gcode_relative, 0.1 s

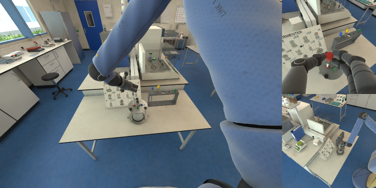R 751 -12 1188, 60 -37 -71, -51 -86 2, 15, tips 0 -20 176, 15 18 178, -15 18 178. Base. Camera 142 -13 1641, 76 -9 -65, -12 -99 0

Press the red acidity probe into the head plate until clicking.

G91 G1 X-0.2 Y0.1 Z-2.3 A0.0 B0.0 C0.0 S0.2
